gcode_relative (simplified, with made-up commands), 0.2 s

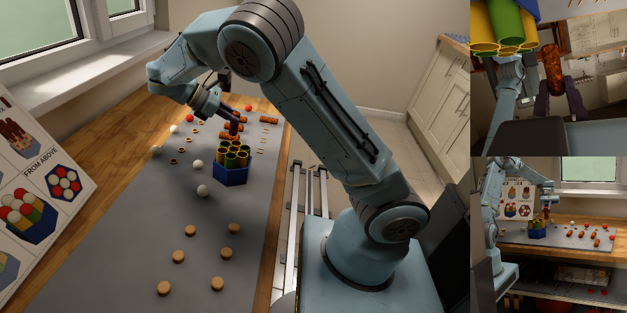R 418 -163 162, -85 -19 -49, 21 -98 2, 22. Base. Camera 291 450 495, 15 -80 -59, -97 -24 8

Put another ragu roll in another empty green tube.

G91 G1 X9.6 Y28.5 Z7.9 A-0.5 B2.8 C2.0 S21.6
